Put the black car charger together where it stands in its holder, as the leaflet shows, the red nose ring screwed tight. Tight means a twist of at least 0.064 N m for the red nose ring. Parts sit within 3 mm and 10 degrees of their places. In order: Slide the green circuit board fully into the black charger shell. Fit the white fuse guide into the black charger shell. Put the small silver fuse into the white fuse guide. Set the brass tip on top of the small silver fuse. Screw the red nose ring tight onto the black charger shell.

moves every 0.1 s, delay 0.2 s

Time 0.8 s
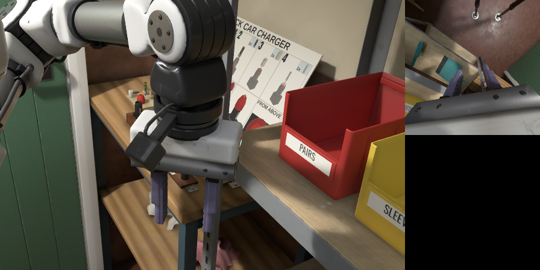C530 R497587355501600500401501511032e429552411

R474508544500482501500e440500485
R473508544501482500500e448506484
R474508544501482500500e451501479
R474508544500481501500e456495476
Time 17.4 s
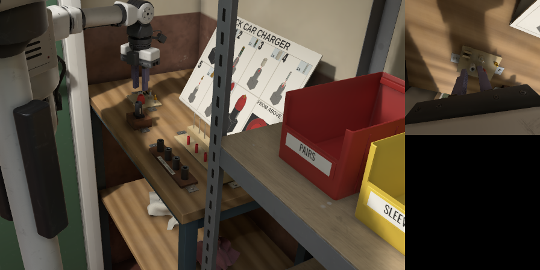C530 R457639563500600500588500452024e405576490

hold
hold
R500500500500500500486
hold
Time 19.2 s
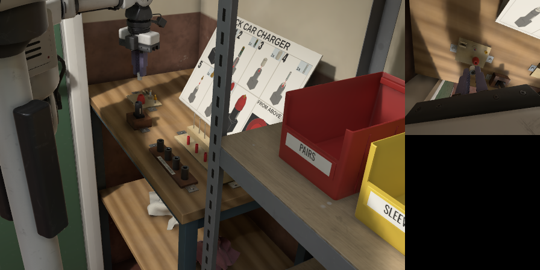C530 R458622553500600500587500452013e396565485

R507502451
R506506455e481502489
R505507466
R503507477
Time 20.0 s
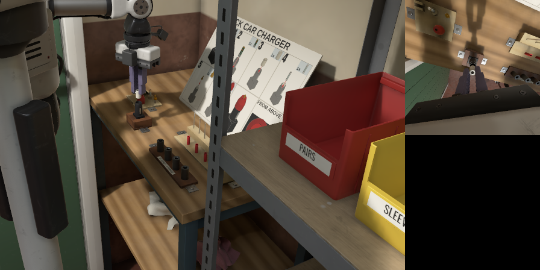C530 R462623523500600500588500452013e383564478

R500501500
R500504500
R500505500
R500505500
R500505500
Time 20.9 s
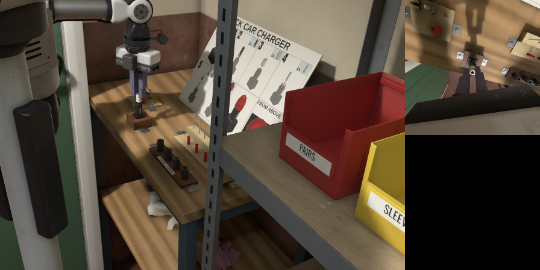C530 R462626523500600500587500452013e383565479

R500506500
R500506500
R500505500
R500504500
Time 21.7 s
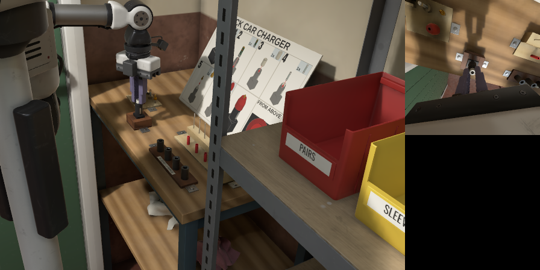C530 R462630523500600500587500452013e383567479

hold
hold
hold
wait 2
R500499500
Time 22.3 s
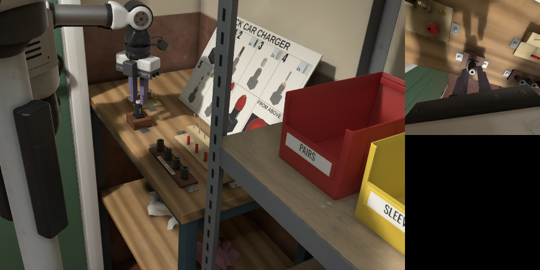C530 R462630523500600500587500452024e383567479

R500495500
R500489503500500500494
R501488515
R502491528
R503497539
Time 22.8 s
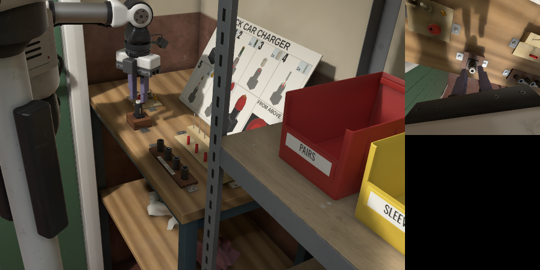C530 R462627524500600500587500451024e384566479

R503503545
R504508548
R504511548
R503515544
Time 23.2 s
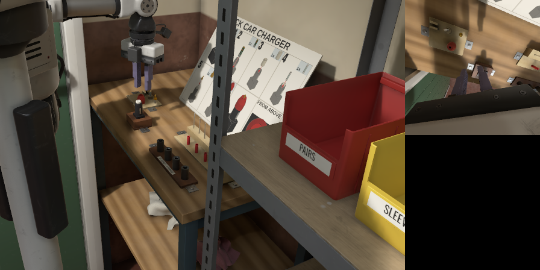C530 R463626542500600499587499452021e396568486

R502518539
R502518528
R501514518
R500508509
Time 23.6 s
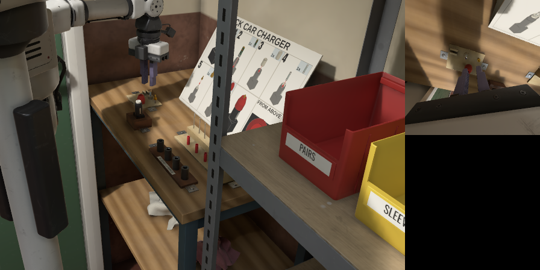C530 R465633560500600499587499452018e408573491

hold
hold
hold
R501504501
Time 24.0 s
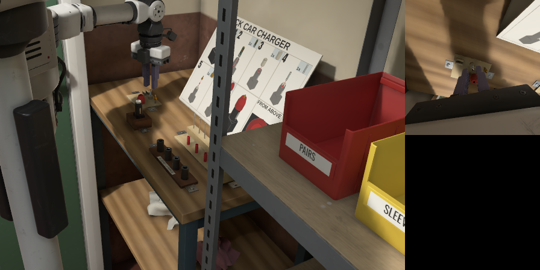C530 R465636563500600500587500451018e410574491

R502508502
R502510501
R501510500
R501507500
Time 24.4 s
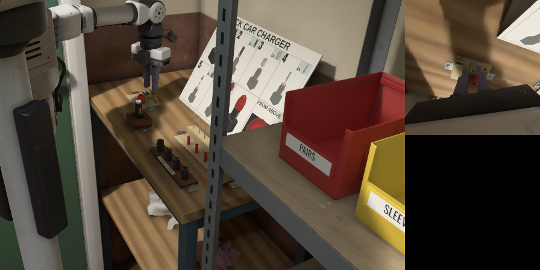C530 R466638564500600500587500452018e411576492

hold
hold
R500500500500500500488
hold
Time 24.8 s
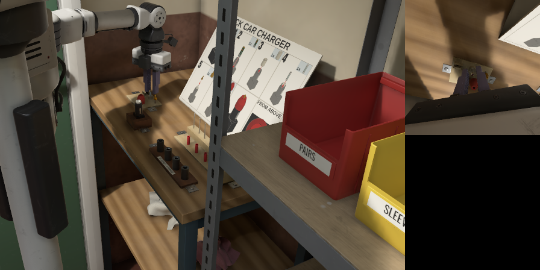C530 R466640564500600500587500452018e411577492

hold
hold
hold
hold
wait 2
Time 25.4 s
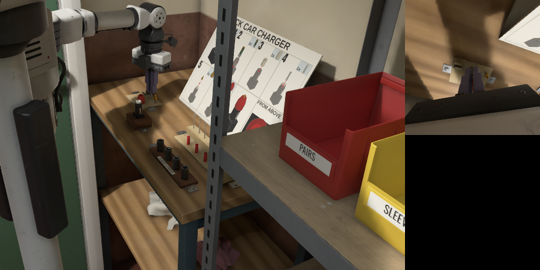C530 R466640564500600500587500452005e411577492

R500495500
R500489500
R500481500
R500474499
R499465493
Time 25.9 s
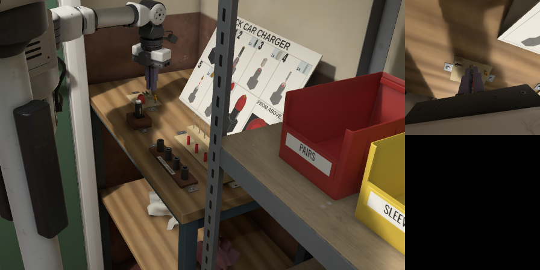C530 R466636564500600500587500451005e411574492

R498461485
R497467471
R496477459
R495488451
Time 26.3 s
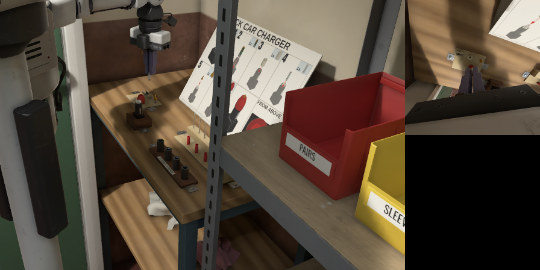C530 R465621557500600501587500451005e405566489

R495496448
R496502449e469499484
R497505453
R497507463
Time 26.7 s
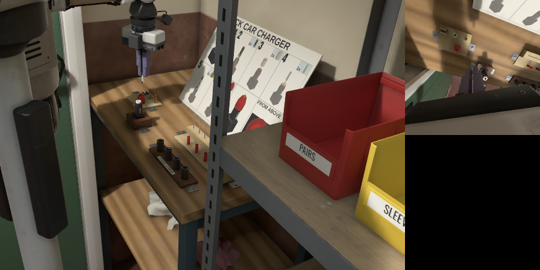C530 R463618535500600501587501451005e390562482

R498507475
R499505488
hold
hold
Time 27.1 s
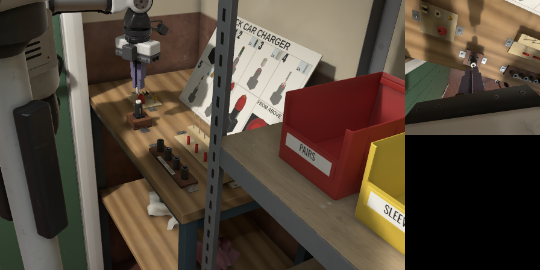C530 R462620523500600500587500451005e383562478

hold
hold
R501502501
R502504502
R502505503
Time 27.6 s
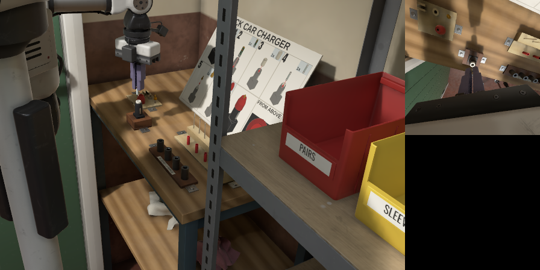C530 R462621523500600500587500452005e384563478

R501505502
R500505500
R500504500
R500504500
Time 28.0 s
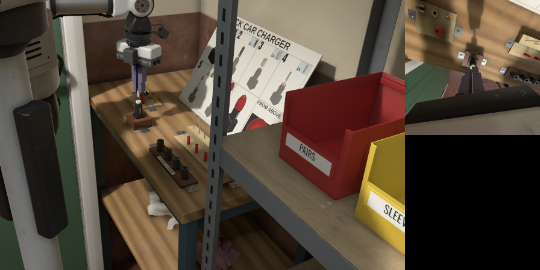C530 R462623524500600500587500452005e384564479

R500503500
R500503500
R500504500
R500506500
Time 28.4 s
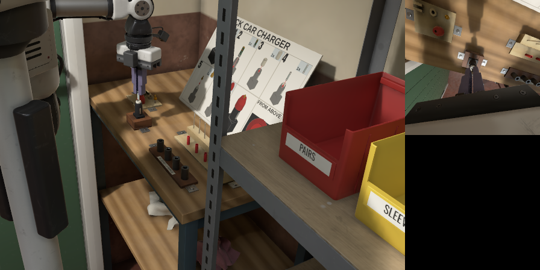C530 R462625524500600500587500452005e384564479

R500506500
R500505500
R500505500
R500505500
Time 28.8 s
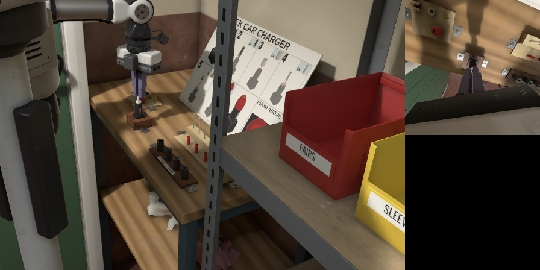C530 R462627524500600500587500452005e384566479

R500504500
R500504500
R500503500
hold
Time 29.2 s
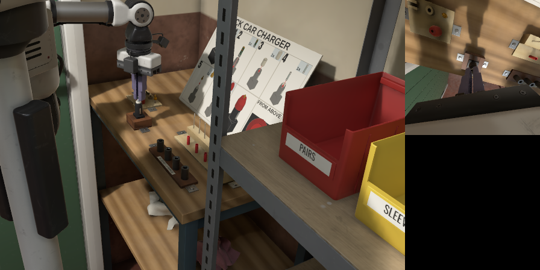C530 R462629524500600500587500452005e384566479

hold
R500500500500500500513
hold
hold
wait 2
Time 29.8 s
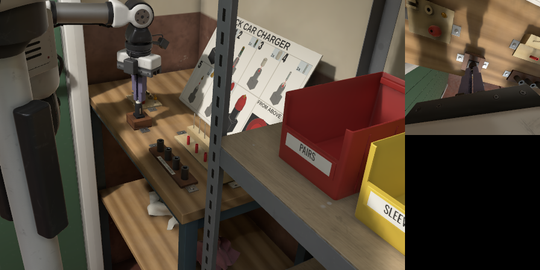C530 R462629524500600500587500452012e384567479

hold
R500499500
R500494500
R501489502
R504489515
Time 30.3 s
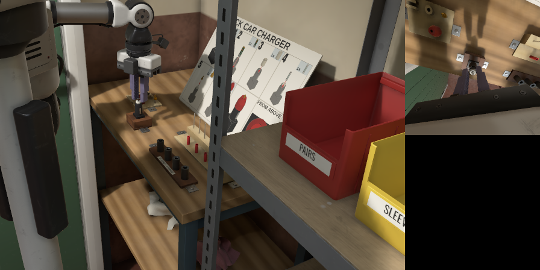C530 R462628524500600500587500452018e384566479

R507493531
R509502542
R511511546
R511519545
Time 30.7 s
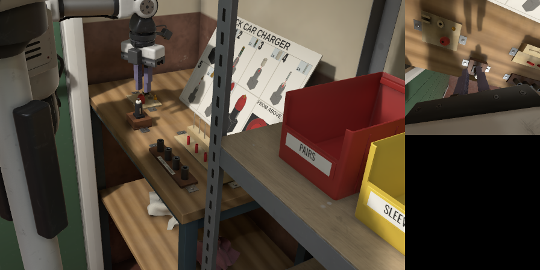C530 R465625536500600499588500452018e392566483

R509523541
R506521531
R504517519
R502509509
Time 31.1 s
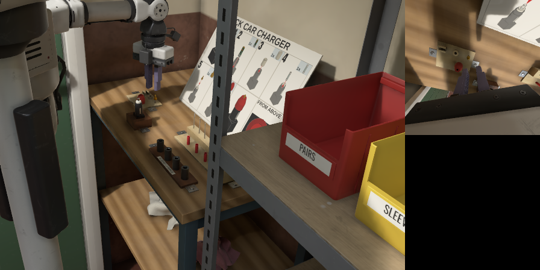C530 R469634553500600499587499452018e405572490

hold
hold
hold
R500504500
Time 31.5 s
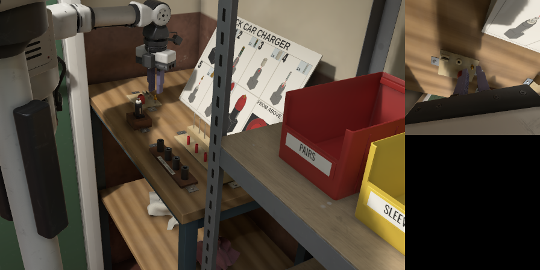C530 R470636555500600500587500452018e407573490

R500508500
R500512500
R500514500
R500512500
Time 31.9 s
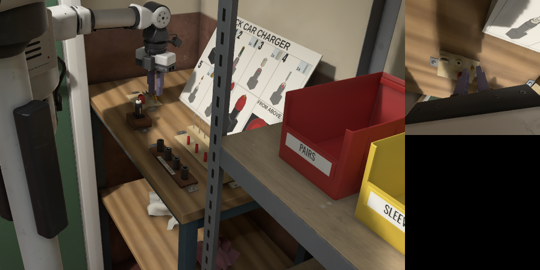C530 R470639555500600500587500452018e407575491

R500508500
R500504500
hold
hold
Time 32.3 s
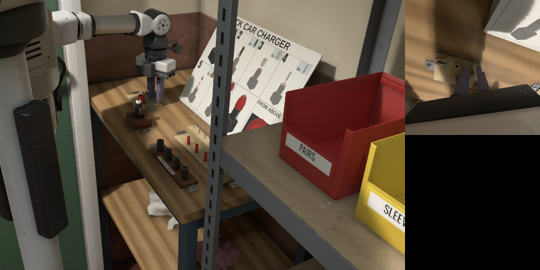C530 R470643555500600500587500452018e407577491

R500500500500500500489
hold
hold
hold
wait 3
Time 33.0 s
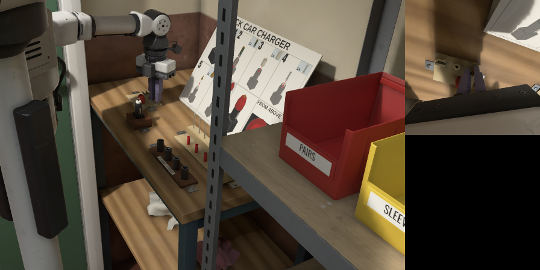C530 R470643555500600500587500452009e407577491

hold
R500495500
R500490500
R500481500
R500474499
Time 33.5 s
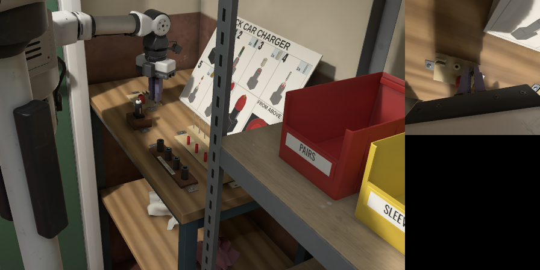C530 R470642555500600500587500452008e407576491

R499468494
R497466488
R494469477
R492476468
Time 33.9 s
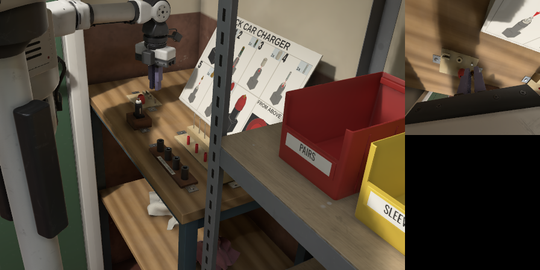C530 R469630554500600500587500451008e405569489

R491486461
R490496457e470496485
R490502459500500500500e470500484
R491505463
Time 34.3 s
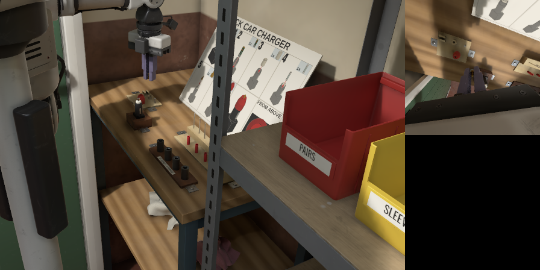C530 R466621539500600500587500451008e392564483

R493507472
R496507481
R498505491
hold
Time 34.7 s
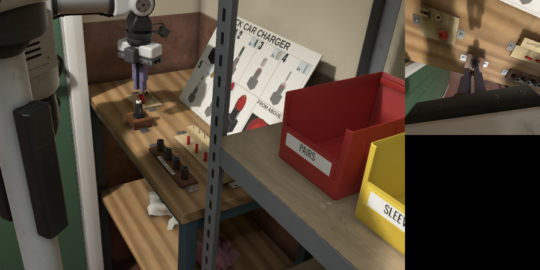C530 R462623525500600501587500451008e383564478

R500500500
hold
hold
R500502500
R500505500
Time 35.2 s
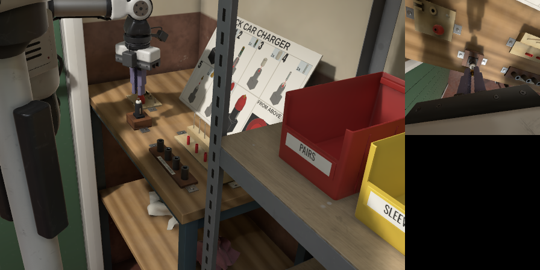C530 R462624523500600500587500452008e383564478

R500506500
R500505500
R500505500
R500505500
